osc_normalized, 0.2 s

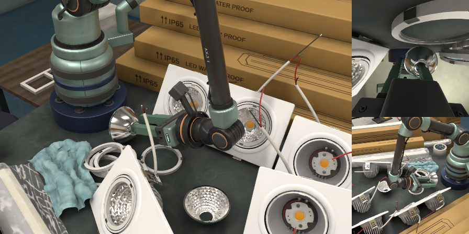R 145 61 41, -85 -36 -38, 36 -93 7, 33. Camera 762 -181 581, -69 37 -62, 47 88 0

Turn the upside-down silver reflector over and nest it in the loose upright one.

[-0.001, -0.001, 0.003, 0.059, -0.052, 0.014, 0.17]
